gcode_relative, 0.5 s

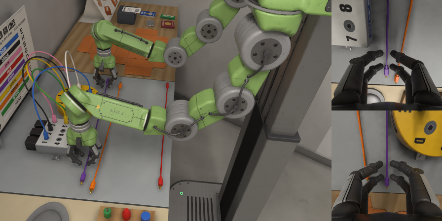R 568 -236 39, -1 0 -100, 100 8 -1, 14, tips 18 -15 147, 18 15 147, -18 15 147, -18 -15 147. L 546 210 39, -1 -1 -100, -100 -5 1, 14, tips 18 15 147, 18 -15 146, -18 -15 147, -18 15 147. Base. Camera 306 867 839, -2 -76 -64, -99 -5 9

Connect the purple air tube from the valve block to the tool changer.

T1 G91 G1 X-1.2 Y0.0 Z-24.9 A0.0 B0.0 C0.0 S2.1
T1 M100 (thumb) 0.0 7.9 -0.1
T1 M100 (index) 0.0 -6.2 0.1
T1 M100 (middle) 0.0 -6.0 -0.3
T1 M100 (ring) 0.0 6.3 0.1
T2 G91 G1 X-0.8 Y0.5 Z-25.0 A0.1 B0.0 C0.2 S3.9
T2 M100 (thumb) 0.0 -6.9 -0.3
T2 M100 (index) 0.0 5.4 -0.3
T2 M100 (middle) 0.0 6.3 0.1
T2 M100 (ring) 0.0 -6.2 0.4
